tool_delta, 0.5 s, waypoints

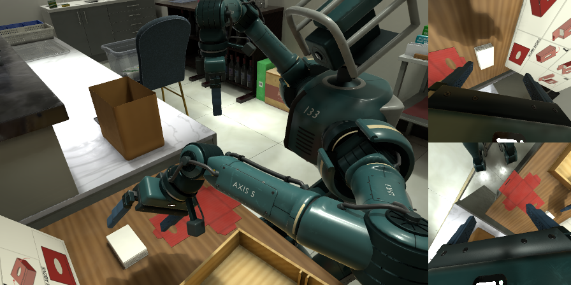R -12 329 718, 0 100 0, 2 0 -100, 110. L -175 458 427, -66 75 5, -70 -59 -40, 110. Base. Camera 600, -3 54 84, 100 6 0

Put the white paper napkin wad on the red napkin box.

R500500500 L505496500501504499500 B500500500
